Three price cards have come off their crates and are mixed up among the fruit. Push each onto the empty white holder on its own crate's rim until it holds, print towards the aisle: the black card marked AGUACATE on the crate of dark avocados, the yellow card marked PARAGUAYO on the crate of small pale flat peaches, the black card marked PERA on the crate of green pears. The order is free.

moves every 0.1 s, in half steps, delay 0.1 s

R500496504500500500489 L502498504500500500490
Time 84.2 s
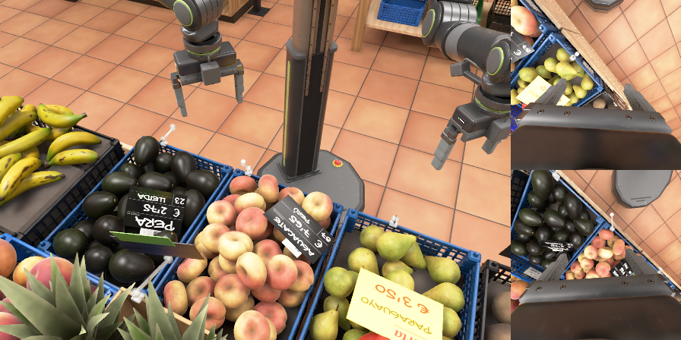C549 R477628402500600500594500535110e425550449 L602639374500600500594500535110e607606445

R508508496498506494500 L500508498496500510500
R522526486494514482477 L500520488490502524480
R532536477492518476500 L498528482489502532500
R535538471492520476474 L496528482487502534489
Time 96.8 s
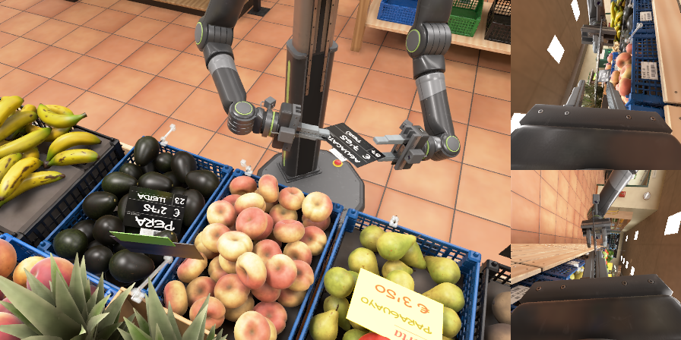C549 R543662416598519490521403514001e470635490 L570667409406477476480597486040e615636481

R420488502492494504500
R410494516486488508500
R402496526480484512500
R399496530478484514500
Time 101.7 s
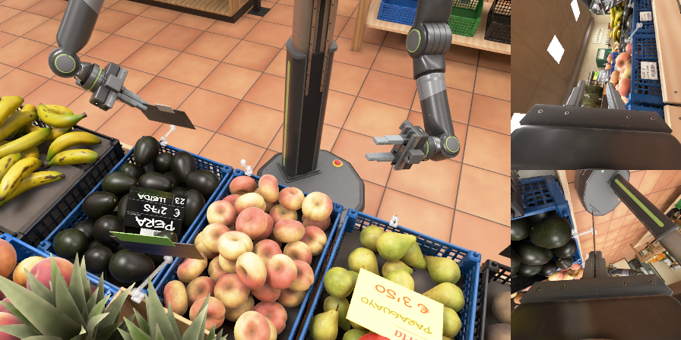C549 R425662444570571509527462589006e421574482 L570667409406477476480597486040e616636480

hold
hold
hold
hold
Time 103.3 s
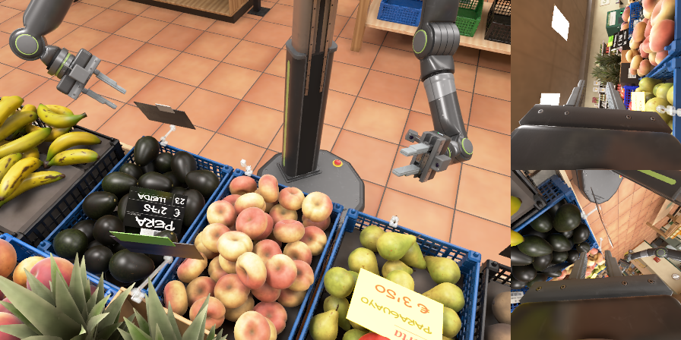C549 R416645430571570498553448567033e420564474 L578653385419468452483593467040e617632473

R515506466514532500505
R515506466514532500500
R515508466516532498503
R515510466516532498500
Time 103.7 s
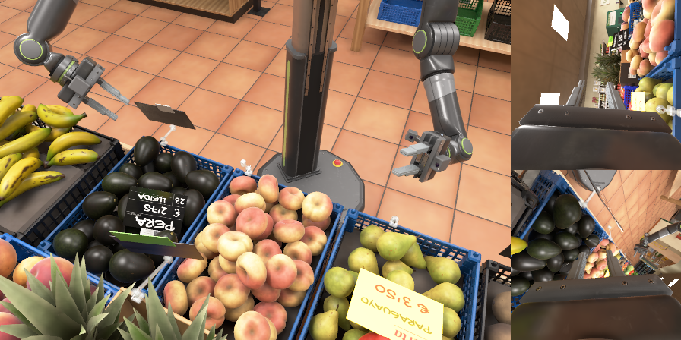C549 R419647422571570489566440546041e420565473 L578654385419468452483593467040e617632473

R515510466516532498503
R515510466516532498500
R513512466514532500500
R513512468514532500500
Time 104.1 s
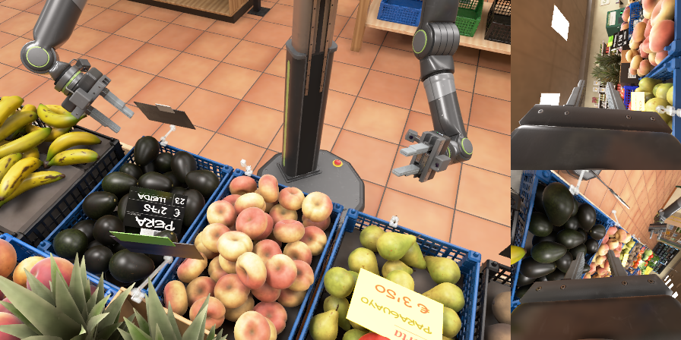C549 R422650413568571481573435520044e420568472 L578654385419468452483593467040e617632473

R513510468514532498500
R513510468514532498500
R513510468516534498500
R513510468516534498500
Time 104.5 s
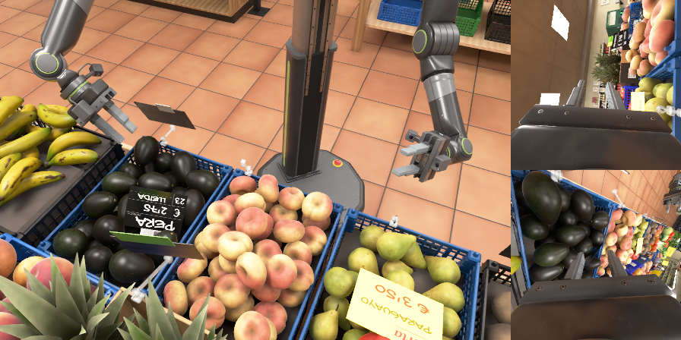C549 R424653406563573473574433494044e421570472 L578654385419468452483593467040e617632473

R511510470514532498500
R511508470512532496500
R511508470514532496500
R511508472514532498500
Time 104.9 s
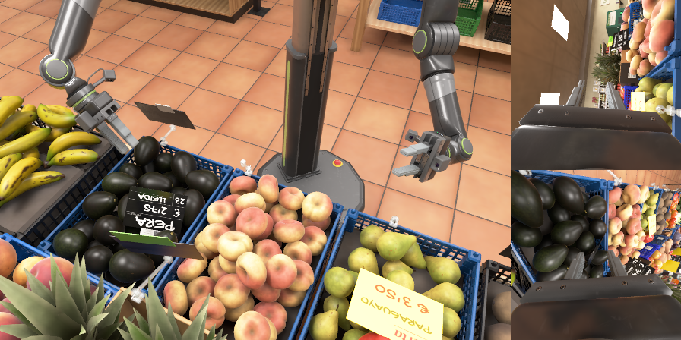C549 R427656398558574466567433468044e421572471 L578654385419468452483593467040e617632473

R511508472512534498500
R509506474512534496500
R510506476512534496500
R510506476512534496500
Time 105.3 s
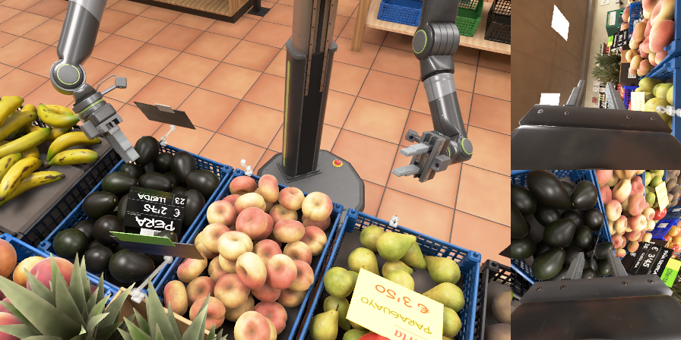C549 R429658391550577460555436446044e421573470 L578654385419468452483593467040e617632473

R510506476512534496500
R510504478512534496500
R508502480510530496500
R504500488506518498500
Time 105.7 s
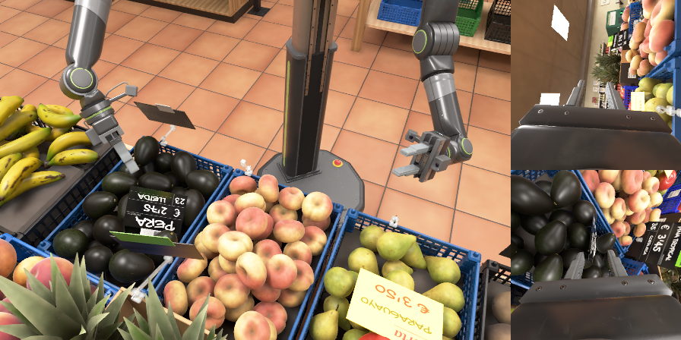C549 R431660385542579456536440428044e422575470 L578654385419468452483593467040e617632473

hold
R502498504500502500500
hold
hold
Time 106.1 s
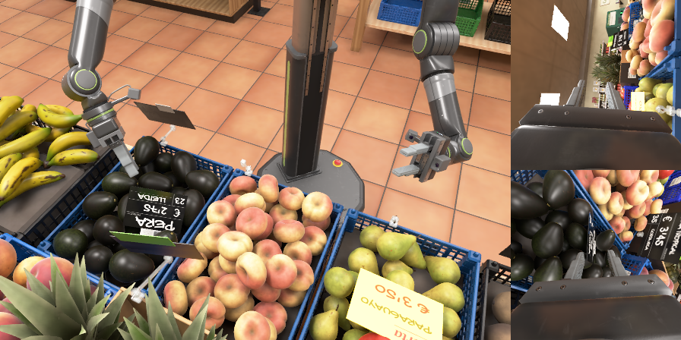C549 R431660384540580455532442425044e422575469 L578654385419468452483593467040e617632473

hold
hold
R510522494
R518546486500500498500
R522550482
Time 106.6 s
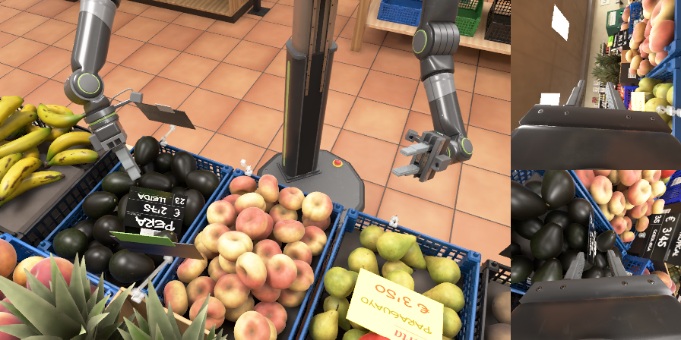C549 R432664383540579455532441425044e423579469 L578654385419468452482593467040e617632473

R520542482502500500500
R520536482
R520530486500500500490
R512518494496500498500
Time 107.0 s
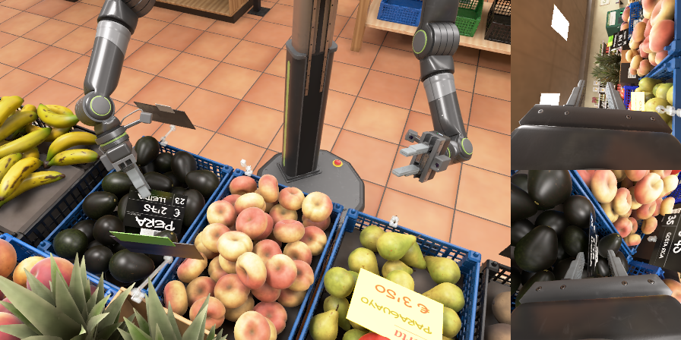C549 R437673378541580456531442425044e429593466 L578654385419468452483593467040e617632473

R502508502494502498480
R498502506494502498500
R500502506494502496476
R502502504492502496500
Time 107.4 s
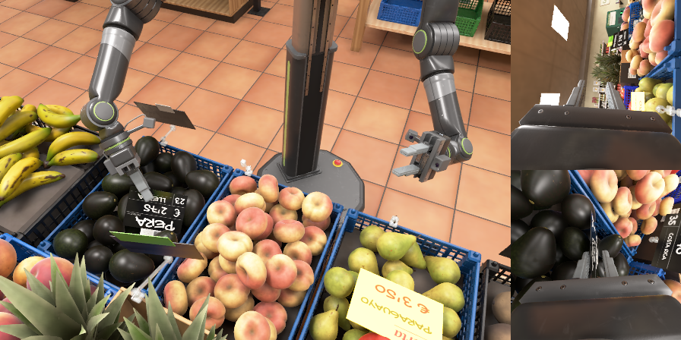C549 R437676378542577452529439427017e430597466 L578654385419468452483593467040e617632473

R502502504492500498500
R500500504496500498500
hold
hold
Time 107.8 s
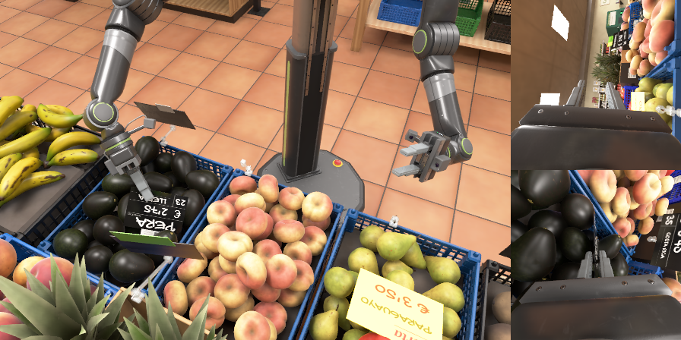C549 R437677378544574449528435429013e431598467 L578654385419468452482593467040e617632473

R502498504500500500487
hold
hold
hold
hold
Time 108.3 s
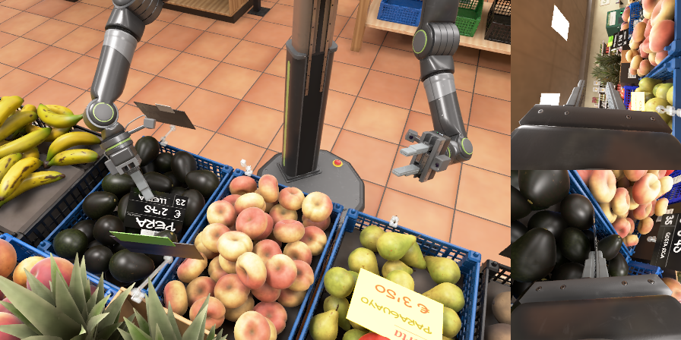C549 R437677378544574449527435429001e431598467 L578654385419468452482593467040e617632473

hold
R488468516
R481436528
R493426528496498500500
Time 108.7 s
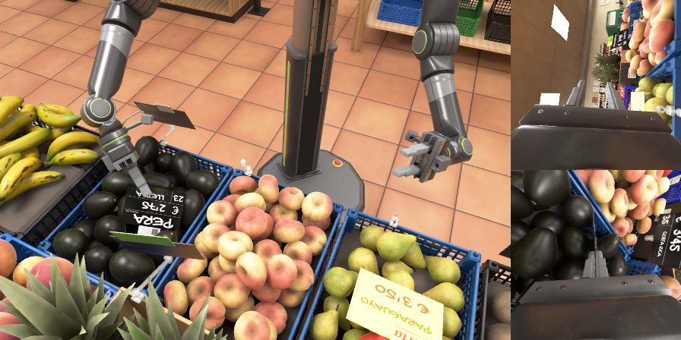C549 R435672380544574449527435429001e429596469 L578654385419468452482593467040e617632473

R514434518490496496500
R550446499480492492500
R586456484474488491500
R602464484470488491500
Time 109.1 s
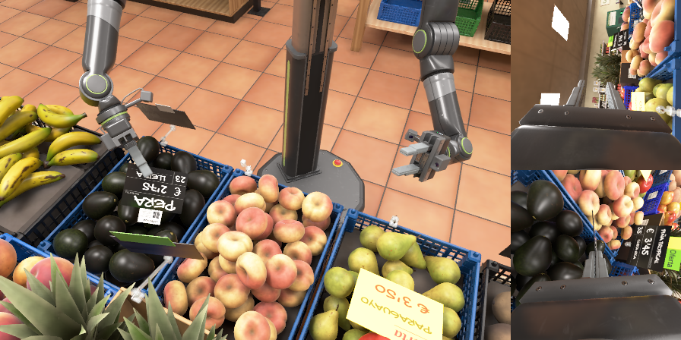C549 R442659382549567444528427437001e423581473 L578654385419468452482593467040e617632473

R606470488470490491500
R606476494470490491500
R606482498468490491500
R606488500468492493500
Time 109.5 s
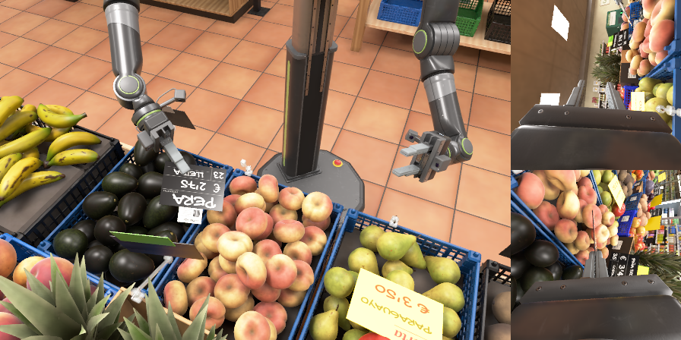C549 R465654379558549435526413458001e425586476 L578654385419468452482593467040e617632473

R608492502470492495500
R608492504472492495500
R606492504472492495500
R606492506472492495500
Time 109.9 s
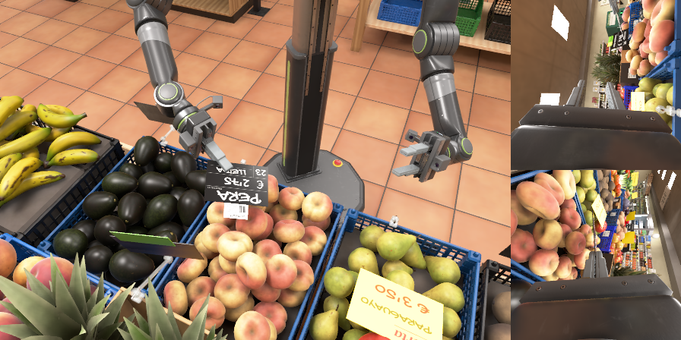C549 R489653379563531429524405480001e433604482 L578654385419468452482593467040e617632473

R606494506472492497500
R606492506474492496500
R606492504474492496500
R604490504476492498500
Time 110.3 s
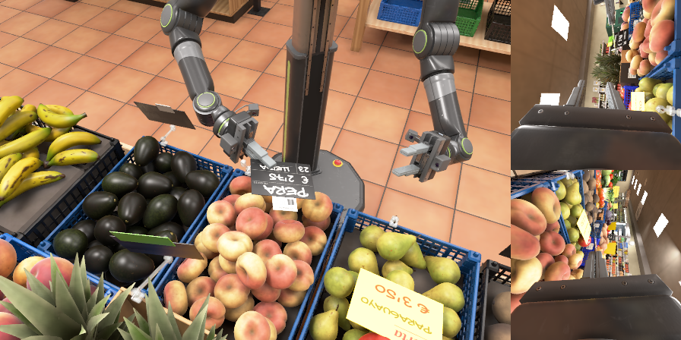C549 R512651380568513428521402502001e450622487 L578654385419468452483593467040e617632473

R604490504476492498500
R604488504476492498500
R604488504478492498500
R602488506480492498500
